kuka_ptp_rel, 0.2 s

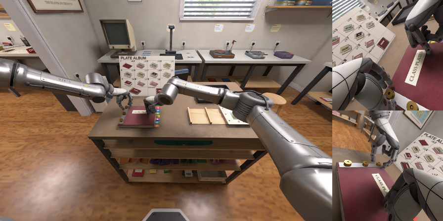R joints 74 31 -66 86 -118 50 -145, 636 110 43, 1 18 -98, 77 63 12, 0, tips 22 48 87, 18 54 135, 7 47 80, -11 44 72. L joints 102 67 -123 107 78 -17 33, 693 260 57, 0 0 -100, -81 59 0, 34, tips 14 -26 134, 26 -76 136, 7 -76 135, -11 -43 71. Torso joints 691. Base. Head 0 42. Camera 137 1 516, 74 0 -67, 0 -100 0

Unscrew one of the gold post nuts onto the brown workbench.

R: PTP_REL {A1 0.00, A2 -0.05, A3 -0.02, A4 -0.06, A5 -0.02, A6 -0.01, A7 -0.01}
L: PTP_REL {A1 -6.26, A2 0.97, A3 12.61, A4 -4.66, A5 22.73, A6 -7.88, A7 -32.16}
L: GRIP(33.7)
SET_base({forward -0.1, left 0.0, turn_left 0.05})
